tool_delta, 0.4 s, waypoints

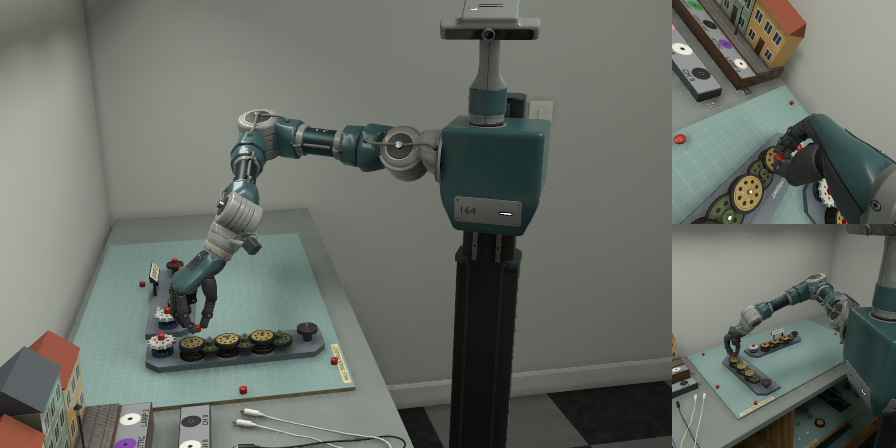R -272 609 1217, 0 100 1, -87 0 -50, 7, tips 15 34 124, 24 58 126, 7 56 125, -10 41 62, -22 40 56. Base. Camera 702, 0 32 95, 100 1 0

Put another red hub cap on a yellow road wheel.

R490509513500500500493t500504499i500498499m500498499r500500500l500500500 B500500500
